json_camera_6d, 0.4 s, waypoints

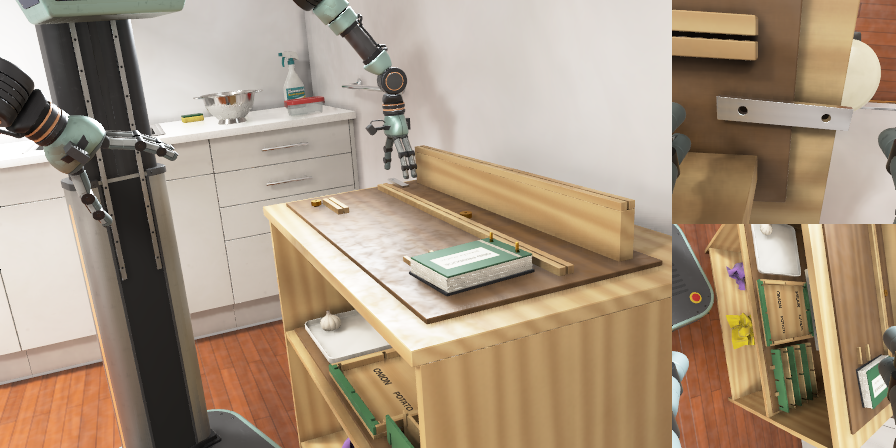R -317 -63 969, 55 47 69, 69 -72 -5, 126, tips 0 -75 146, 12 74 147, -12 74 147. L 169 -150 1667, 10 96 28, -33 -23 92, 126, tips 0 74 145, 12 -73 146, -12 -73 146. Base. Camera 390, -10 -96 -28
{"right": {"position": [-0.317, -0.063, 0.969], "rotation": [-0.474, -0.502, 0.723, 0.689, -0.723, -0.050], "gripper": 0.126, "thumb": [0.000, -0.075, 0.146], "index": [0.012, 0.074, 0.147], "middle": [-0.012, 0.074, 0.147]}, "left": {"position": [0.169, -0.150, 1.667], "rotation": [-0.940, 0.182, -0.289, -0.327, -0.232, 0.916], "gripper": 0.126, "thumb": [0.000, 0.074, 0.145], "index": [0.012, -0.073, 0.146], "middle": [-0.012, -0.073, 0.146]}, "base": [0.000, 0.000, 0.000]}

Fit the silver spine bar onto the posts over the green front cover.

{"right": {"position": [-0.317, -0.063, 0.970], "rotation": [-0.475, -0.503, 0.722, 0.688, -0.723, -0.051], "gripper": 0.126, "thumb": [0.000, -0.075, 0.146], "index": [0.012, 0.074, 0.147], "middle": [-0.012, 0.074, 0.147]}, "left": {"position": [0.164, -0.149, 1.670], "rotation": [-0.898, 0.210, -0.386, -0.427, -0.207, 0.880], "gripper": 0.113, "thumb": [0.000, 0.063, 0.145], "index": [0.012, -0.062, 0.146], "middle": [-0.012, -0.063, 0.146]}, "base": [0.000, 0.000, 0.000]}
